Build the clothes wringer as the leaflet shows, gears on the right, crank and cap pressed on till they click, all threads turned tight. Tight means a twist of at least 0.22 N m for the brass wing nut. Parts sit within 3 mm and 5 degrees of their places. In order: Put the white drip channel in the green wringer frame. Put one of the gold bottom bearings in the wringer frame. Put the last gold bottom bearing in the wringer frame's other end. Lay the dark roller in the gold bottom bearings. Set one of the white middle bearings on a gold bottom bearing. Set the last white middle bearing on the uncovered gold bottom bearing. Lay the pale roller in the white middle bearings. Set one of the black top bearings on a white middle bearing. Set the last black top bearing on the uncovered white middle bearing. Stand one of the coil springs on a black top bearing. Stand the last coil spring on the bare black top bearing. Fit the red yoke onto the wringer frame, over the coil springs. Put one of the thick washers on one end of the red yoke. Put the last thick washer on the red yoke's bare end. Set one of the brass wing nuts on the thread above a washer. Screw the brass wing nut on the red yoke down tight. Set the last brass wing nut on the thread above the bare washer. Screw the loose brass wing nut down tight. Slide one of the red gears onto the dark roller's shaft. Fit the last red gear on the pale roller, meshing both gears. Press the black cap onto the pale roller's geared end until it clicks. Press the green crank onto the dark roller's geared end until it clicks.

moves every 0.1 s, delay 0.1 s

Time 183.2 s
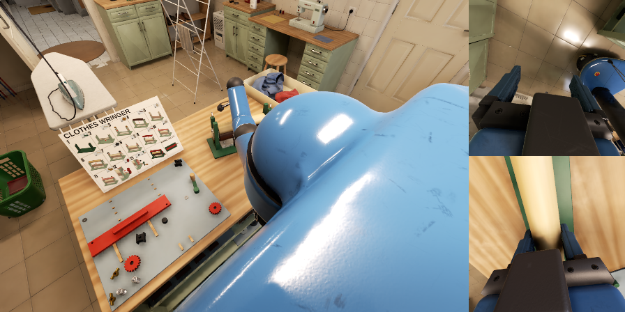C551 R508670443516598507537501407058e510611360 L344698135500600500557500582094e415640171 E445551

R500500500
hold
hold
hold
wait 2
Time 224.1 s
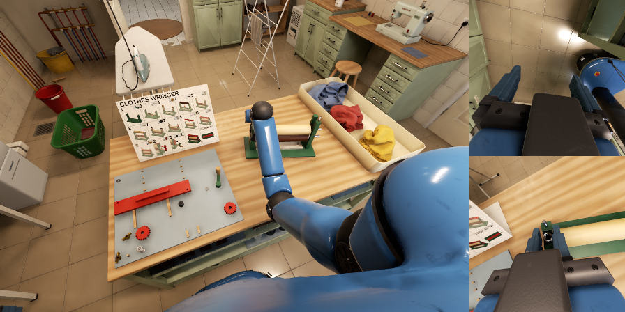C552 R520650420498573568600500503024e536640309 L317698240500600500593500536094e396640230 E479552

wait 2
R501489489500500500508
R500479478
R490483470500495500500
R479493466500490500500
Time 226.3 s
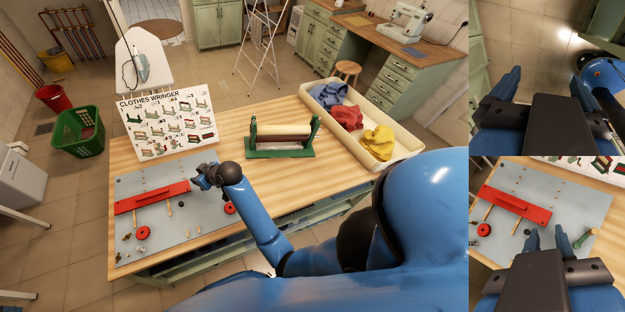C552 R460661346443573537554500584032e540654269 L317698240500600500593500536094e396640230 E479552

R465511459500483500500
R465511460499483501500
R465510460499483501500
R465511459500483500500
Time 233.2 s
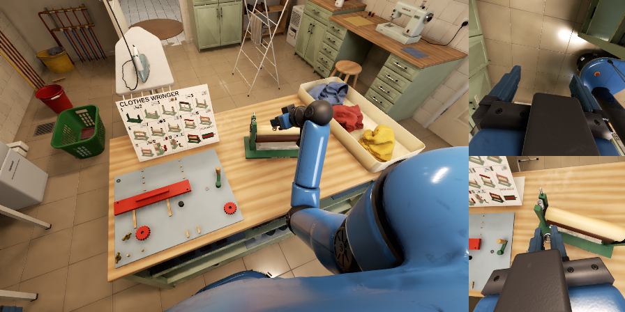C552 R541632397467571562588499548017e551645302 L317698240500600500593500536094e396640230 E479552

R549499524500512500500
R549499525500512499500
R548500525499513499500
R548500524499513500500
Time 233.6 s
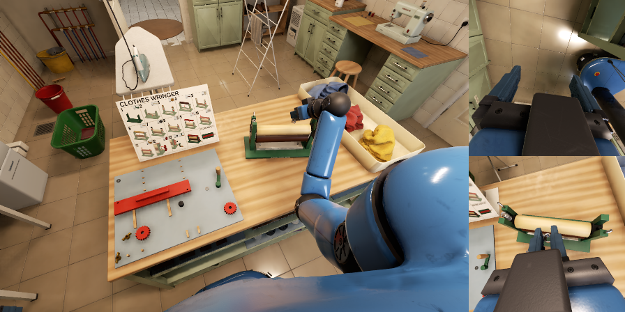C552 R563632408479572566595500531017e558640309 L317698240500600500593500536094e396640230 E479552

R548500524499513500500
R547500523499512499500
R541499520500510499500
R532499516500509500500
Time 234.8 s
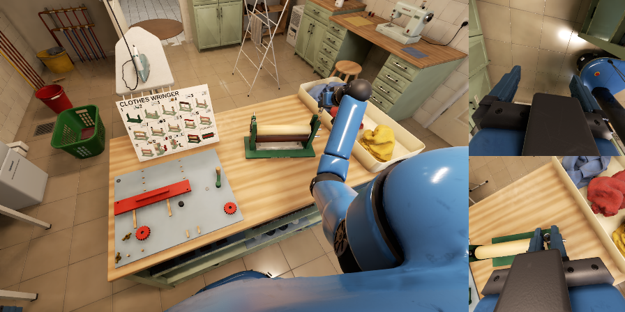C552 R593632423497573568600500504017e569630320 L317698240500600500593500536094e396640230 E479552

R500529500
R500528499500501500500
R501521499
R500513500
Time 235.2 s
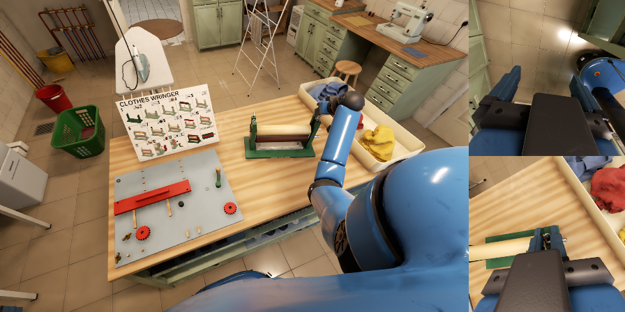C552 R593644423497573568600500504017e567633316 L317698240500600500593500536094e396640230 E479552

R500509500
R500508499
R500507499
R500507500
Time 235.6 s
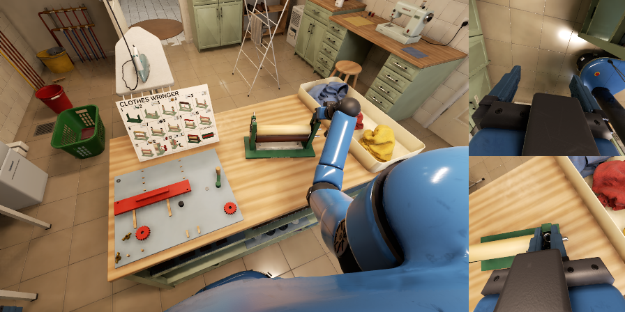C552 R593649423498573568600500503017e566635314 L317698240500600500593500536094e396640230 E479552

R500504500
hold
hold
hold
hold
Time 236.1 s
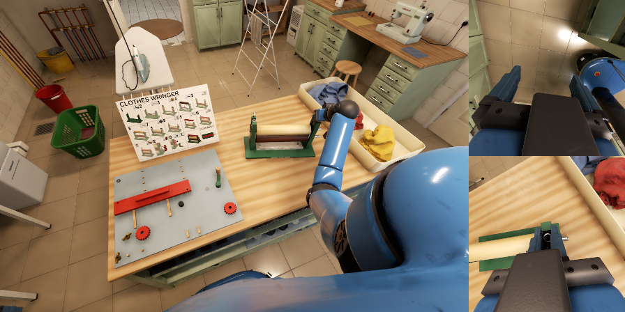C552 R593651423498573568600500503017e566635314 L317698240500600500593500536094e396640230 E479552

hold
hold
R501499499500500500510
R501499499500500500507
R500499500
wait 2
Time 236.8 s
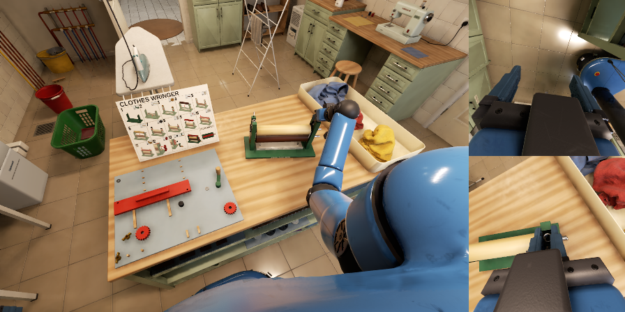C552 R593651423498573568600500503017e566635314 L317698240500600500593500536094e396640230 E479552

hold
hold
hold
R500489489500500500506
R500477478
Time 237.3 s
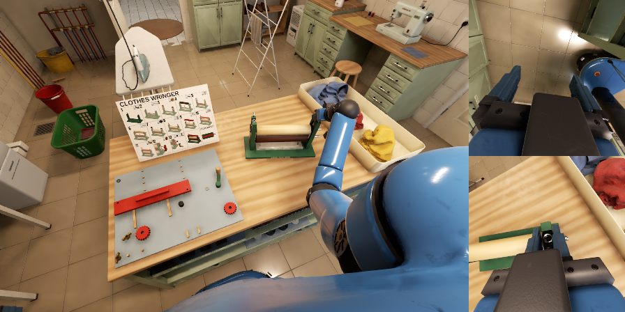C552 R593650423498573568600500503024e566635314 L317698240500600500593500536094e396640230 E479552

R496474473500498500500
R488478472500495499500
R472487472500489498500
R457496473499484497500
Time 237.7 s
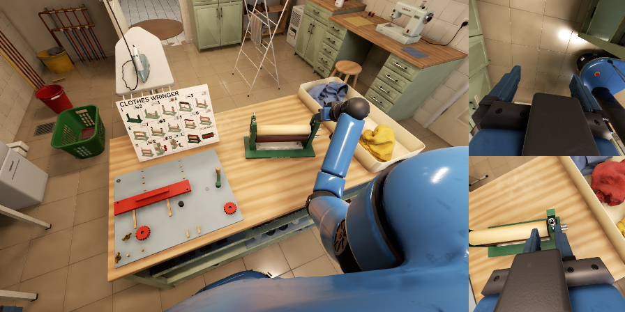C552 R589640411495573568600499509030e565638309 L317698240500600500593500536094e396640230 E479552

R451500473499482497500
R450501473499482497500
R450501473499482497500
R451501472499481497500
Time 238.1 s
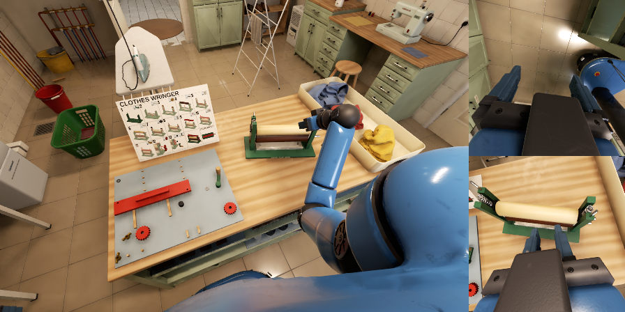C553 R568640399481574564594494534030e559644302 L317698240500600500593500536094e396640230 E479552

R451500472499481497500
R450500473499481497500
R449502473499481497500
R450503473499481497500
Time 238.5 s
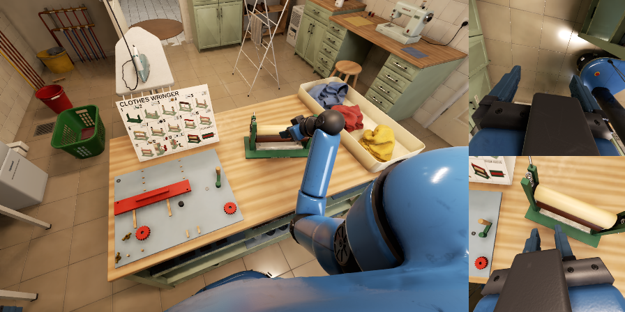C552 R546640387468576556580490559030e553647296 L317698240500600500593500536094e396640230 E479552

R449504475498481497500
R449507476498481497500
R449509478498482497500
R449511480498482497500
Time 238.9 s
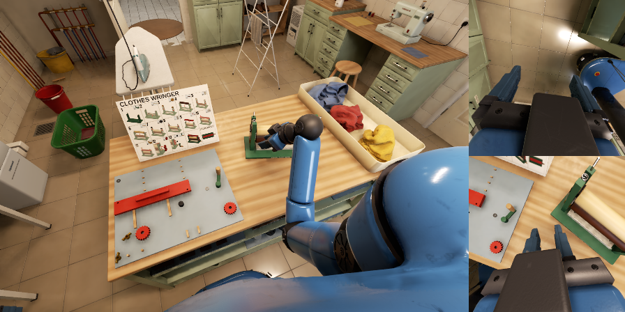C552 R524642375458579544560488579030e547649291 L317698240500600500593500536094e396640230 E479552

R449513482498482497500
R449514484497482497500
R449516486497482497500
R450518489497483497500
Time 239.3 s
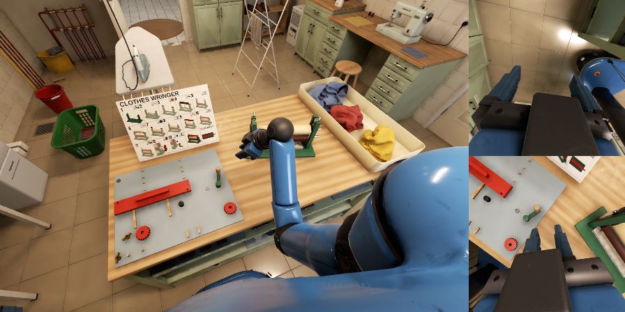C552 R501648368453583529535488593030e541650289 L317698240500600500593500536094e396640230 E479552

R451519490497483497500
R451519490497483497500
R451519490497483497500
R451519490497484497500
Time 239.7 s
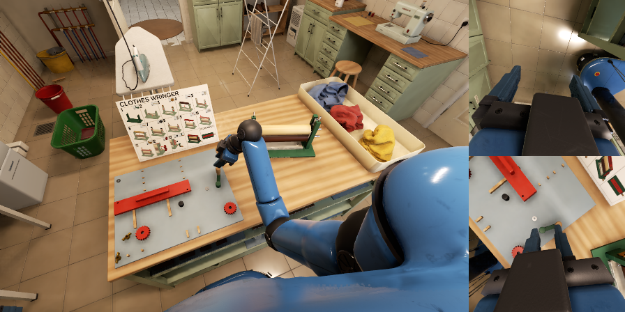C552 R479657363452587512509491599030e534648292 L317698240500600500593500536094e396640230 E479552

R452519491498484497500
R452519491498483497500
R452519491497483497500
R453519491497484497500
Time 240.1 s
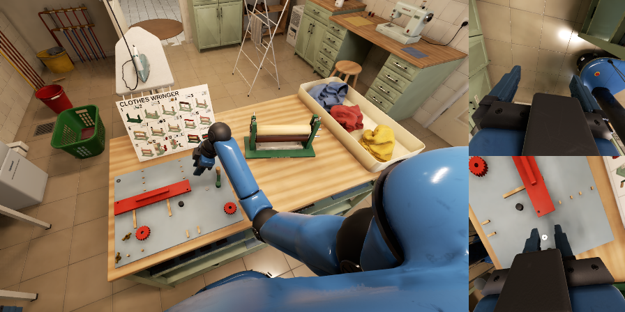C552 R457666358455589496483496598030e524644297 L317698240500600500593500536094e396640230 E479552

R459516493498487498500
R469512494499490498500
R483506497499494499500
hold
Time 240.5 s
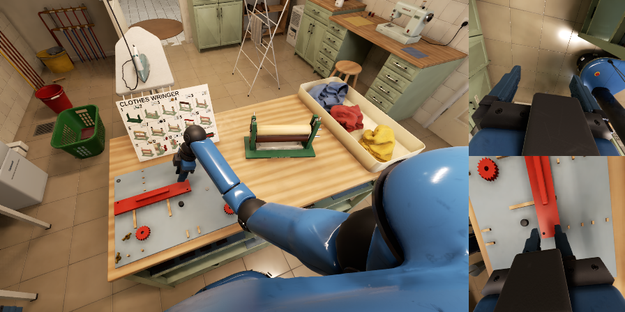C553 R441673355461591485465500594030e514638302 L317698240500600500593500536094e397640230 E479552

hold
R501500500
hold
hold
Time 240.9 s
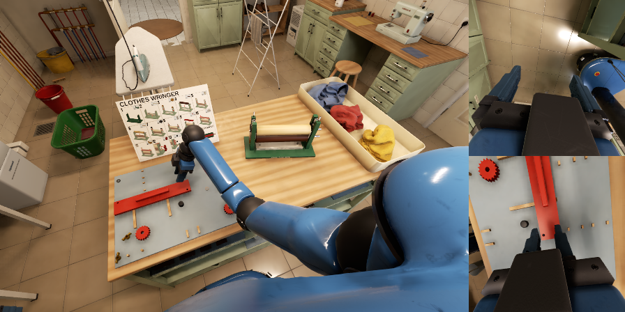C552 R441673355460591485465500594030e512637303 L317698240500600500593500536094e396640230 E479552

hold
R500500500
hold
R500500500
hold
R500500500
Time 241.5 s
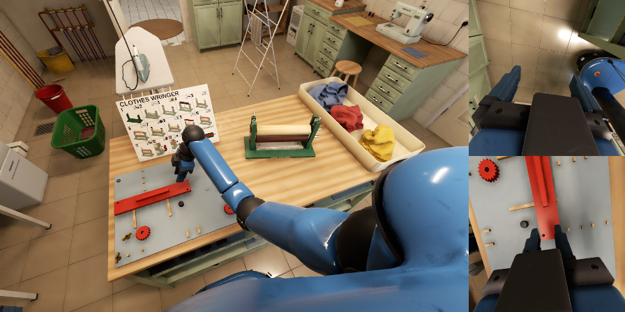C552 R441673355460591485465500594030e513637303 L317698240500600500593500536094e396640230 E479552

R493503497
R479509492
R468513488
R461516486501499500500
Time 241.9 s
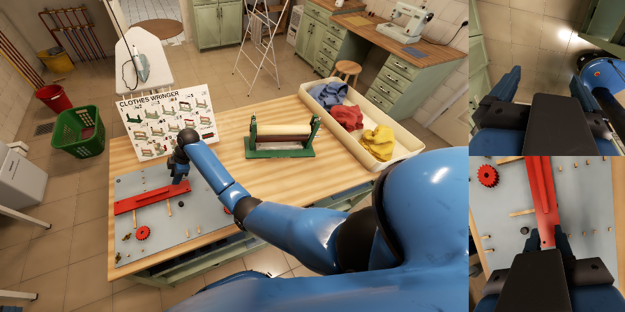C552 R434676353461591485465500594030e510637303 L317698240500600500593500536094e396640230 E479552

R459517485
R459517485
R465516487
R475515490
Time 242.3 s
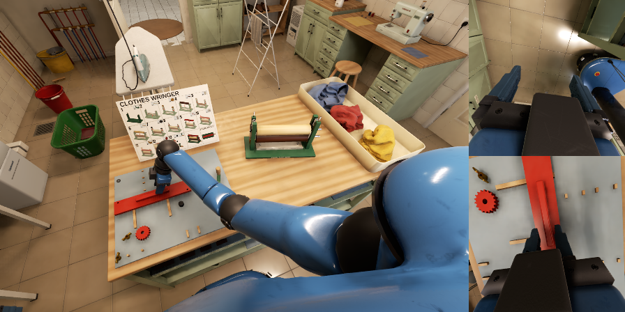C552 R417684346461591485464500593030e501632302 L317698240500600500593500536094e397640230 E479552

R485516495
R494516498500500500500
R499512500
R500505500
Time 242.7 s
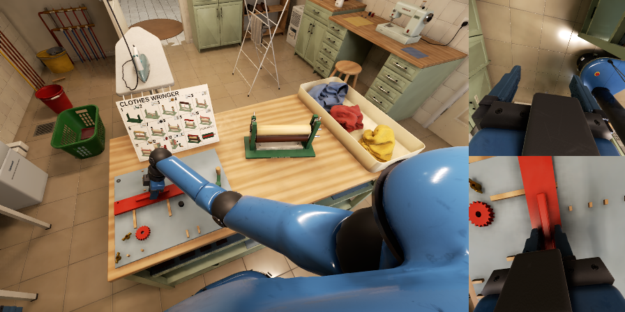C552 R411691344461591485464500593030e495627303 L317698240500600500593500536094e396640230 E479552

hold
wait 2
R500500500500500500479
hold
hold
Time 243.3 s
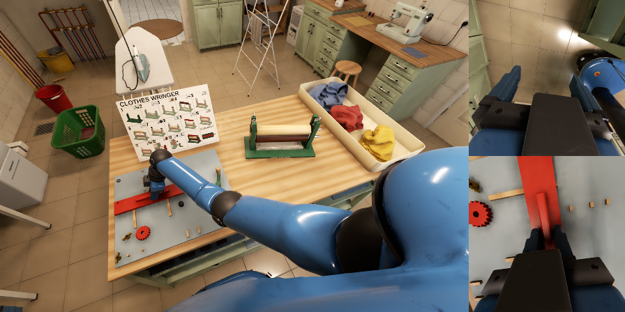C552 R411691344461591485464500593030e495627303 L317698240500600500593500536094e396640230 E479552

hold
hold
hold
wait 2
R502486501
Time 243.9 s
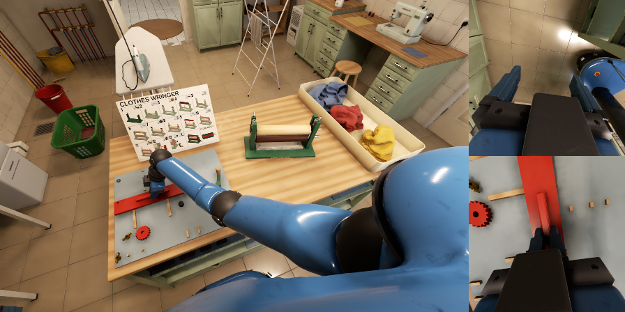C552 R411691344461591485464500593016e495627303 L317698240500600500593500536094e396640230 E479552

R506472505
R516465514502501502500
R527464523503502502500
R532464526502502502500
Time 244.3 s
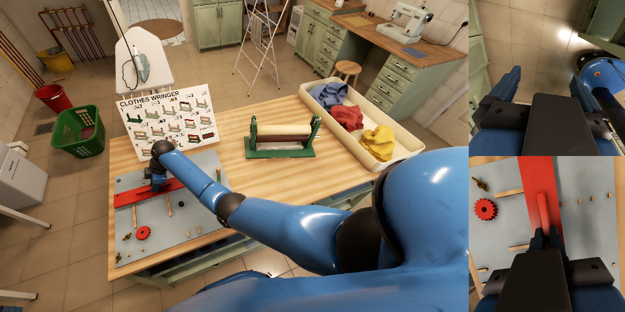C552 R416680348460591487465497594016e499630303 L317698240500600500593500536094e397640230 E479552

R532463528502502502500
R532464528503503502500
R531464528503503502500
R531464527503502502500
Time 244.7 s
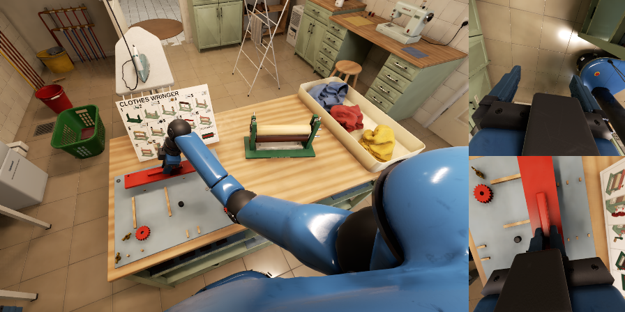C553 R430664361456590493469492595016e506632306 L317698240500600500593500536094e396640230 E479552

R532464528503502502500
R533464528503502502500
R532464528503502502500
R533465528503502502500
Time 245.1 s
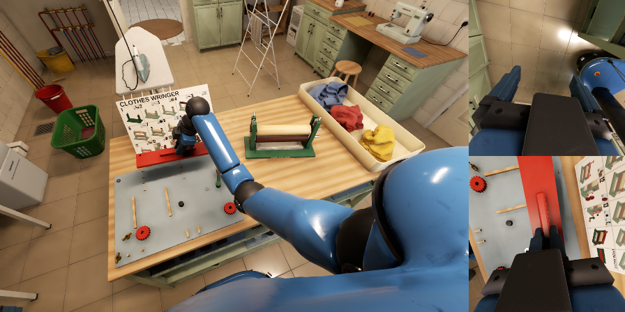C552 R444648373454589498472487595016e511631313 L317698240500600500593500536094e396640230 E479552

R534465528503503502500
R536469527503503502500
R539474528503503502500
R542479528503503501500
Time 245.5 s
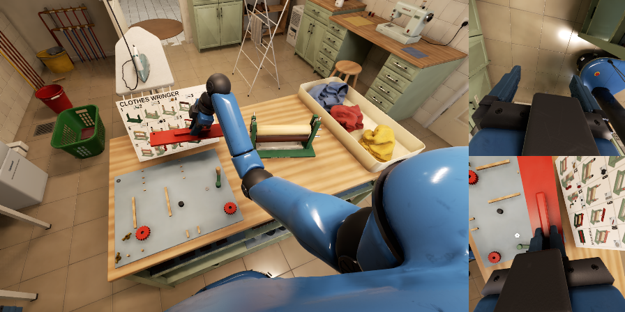C553 R460634386451587504476482596016e517626321 L317698240500600500593500536094e396640230 E479552

R544483528503503500500
R546488527503503500500
R547492526503503500500
R549496526503504499500
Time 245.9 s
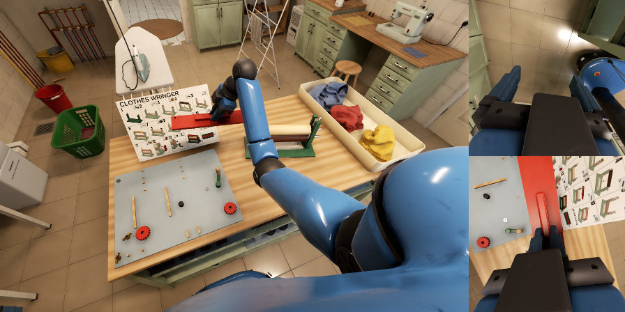C553 R480628398451586510481478596016e525623328 L317698240500600500593500536094e396640230 E479552

R549498525503504499500
R549499525502503499500
R549500525500503499500
R549499524498504498500
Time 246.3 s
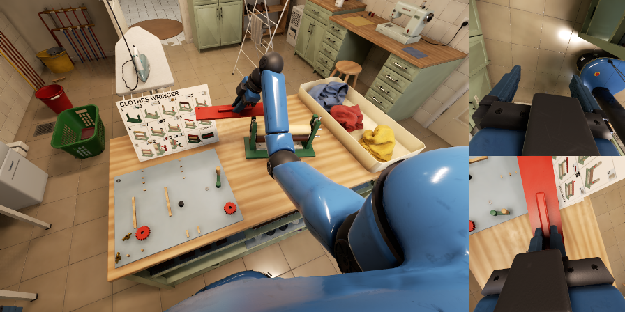C552 R502627410452587515485475596016e536620333 L317698240500600500593500536094e396640230 E479552

R549499523497504498500
R549499523495503498500
R549500522494503498500
R551501519493504498500
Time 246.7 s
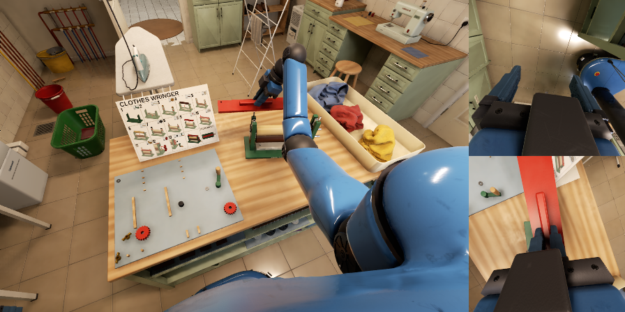C553 R524627421455589511489482598016e546610340 L317698240500600500593500536094e396640230 E479552

R552503514493504498500
R551508503493503498500
R549512492493503499500
R540513485494502500500
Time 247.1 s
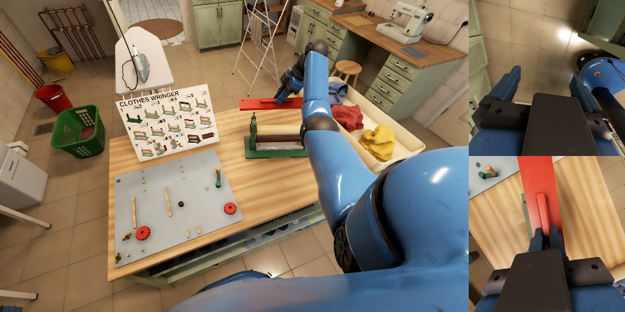C553 R546631425458591503494494600016e557596346 L317698240500600500593500536094e396640230 E479552

R528512484495501500500
R514507489497501499500
hold
hold
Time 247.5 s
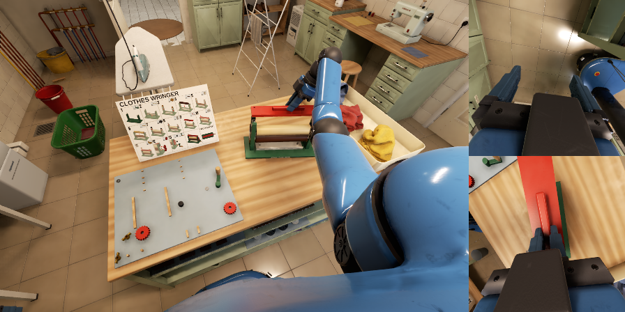C552 R557635420458591499496500600016e564598344 L317698240500600500593500536094e396640230 E479552

hold
hold
hold
R501499499
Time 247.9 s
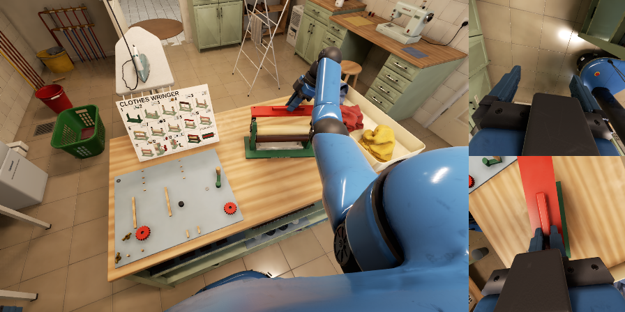C553 R556635420459591498496500600016e564598344 L317698240500600500593500536094e396640230 E479552

R501498499
hold
hold
hold
R500505499
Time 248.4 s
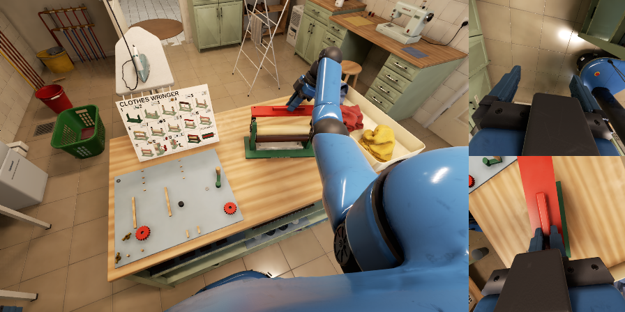C553 R557635420459591498496500600016e564598344 L317698240500600500593500536094e396640230 E479552

R500510499500500501500
R499511499
R500508500
R500504500
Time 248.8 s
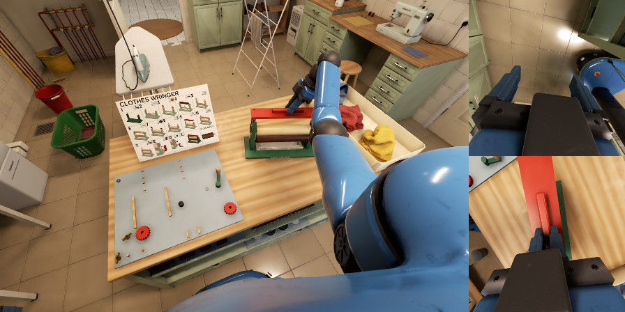C553 R557638420458591498496500600016e564599344 L317698240500600500593500536094e396640230 E479552

hold
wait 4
R499499500
hold
hold
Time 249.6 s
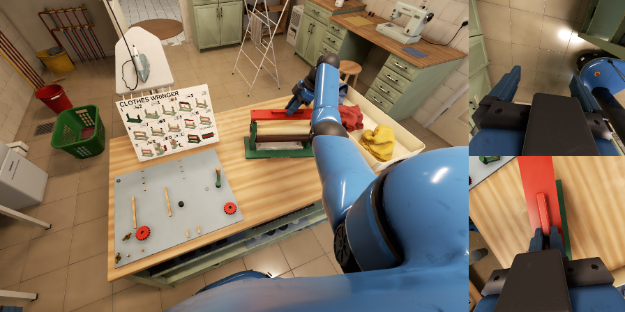C553 R556640420458591498496500600016e564599344 L317698240500600500593500536094e396640230 E479552

R499506499
R499514499
R499514500
R499509500
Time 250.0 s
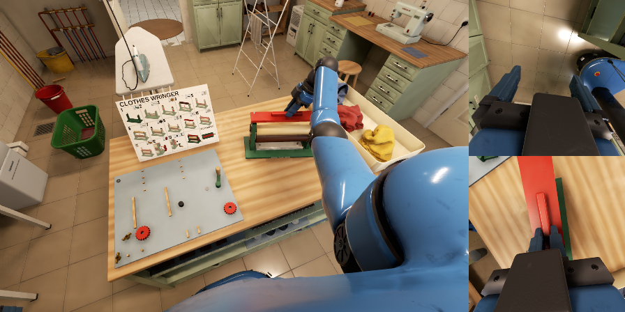C552 R556644420458591498496500600016e563600343 L317698240500600500593500536094e396640230 E479552

R499504499
hold
hold
R499500500500500501510
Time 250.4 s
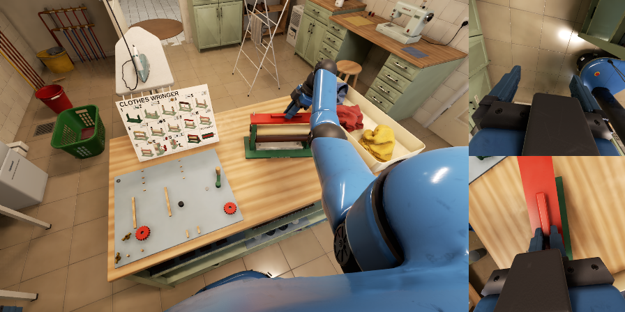C553 R556645420458591498496500600016e563601343 L317698240500600500593500536094e396640230 E479552

hold
hold
hold
hold
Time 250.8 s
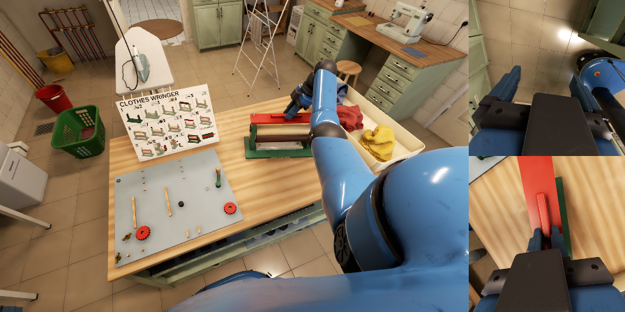C552 R556646420458591498496500600025e563601343 L317698240500600500593500536094e396640230 E479552

hold
hold
hold
hold
hold
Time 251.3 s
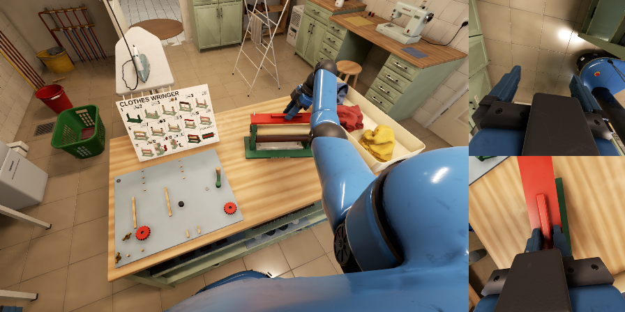C552 R556646420458591498496500600026e564601343 L317698240500600500593500536094e396640230 E479552

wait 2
R500484500500500500504
R498471500501500499500
R488475500507500498500
R475487499512499497500
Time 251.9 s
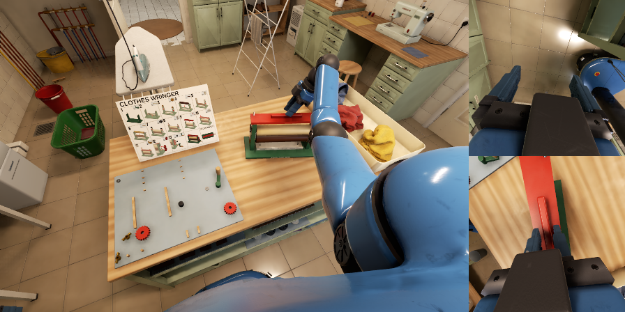C553 R556639420458591499496499600026e563600343 L317698240500600500593500536094e396640230 E479552

R461495495512498497500
R451499491510498497500
R448501488509499497500
R449500486508499497500
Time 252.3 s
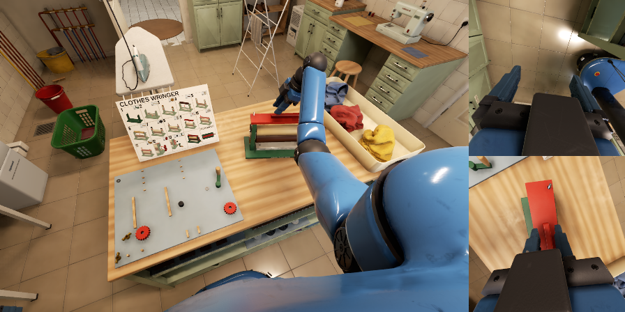C552 R540636418462592514494482598030e554615337 L317698240500600500593500536094e396640230 E479552

R450500484507499497500
R451500482506499498500
R452500479506499499500
R454500476506499499500
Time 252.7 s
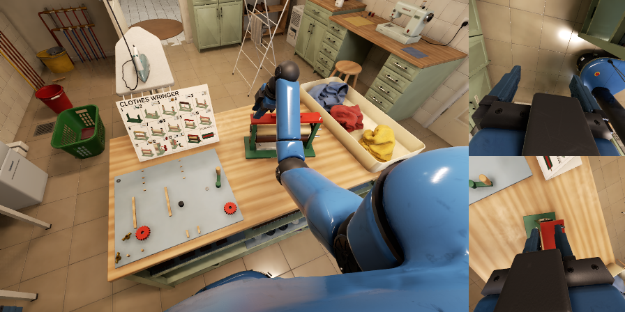C552 R518636411466591525492471595030e541625329 L317698240500600500593500536094e396640230 E479552

R456502473504499499500
R457505471503499498500
R460512469501499497500
R464520467498499496500
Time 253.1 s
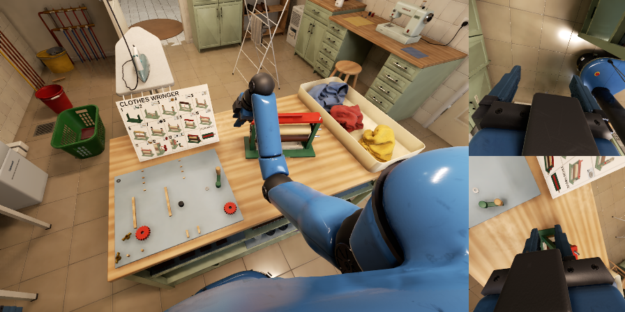C552 R498637399468590531490464593030e531633319 L317698240500600500593500536094e396640230 E479552

R470527467495499494500
R474532467493499493500
R478536467492499493500
R480538467492499492500
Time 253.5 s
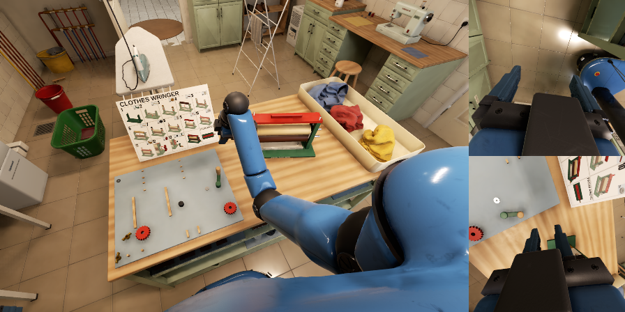C552 R484648384476594525486471595030e525638309 L317698240500600500593500536094e396640230 E479552

R481538467491500492500
R481538467491500492500
R481538467491499492500
R481537468491499492500
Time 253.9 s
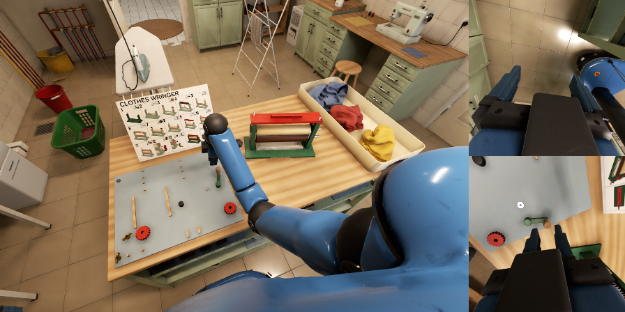C552 R475666369488599512482486597030e521642301 L317698240500600500593500536094e396640230 E479552

R484532473493500493500
R488524479495500495500
R493513488497500497500
hold
